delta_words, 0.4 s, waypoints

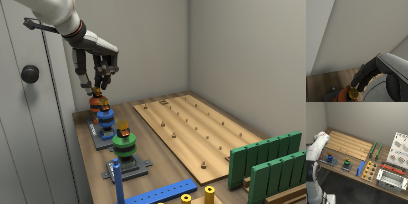R -198 243 754, -4 100 6, 44 -4 90, 32, tips 21 40 176, 34 93 178, 9 94 178, -14 58 92, -30 56 83. Camera 1228, -2 38 93, 100 5 0

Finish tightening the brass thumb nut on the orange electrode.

R right 1 down 1 ccw 17 open 1t500500500i500500500m500500500r500499502l501499502
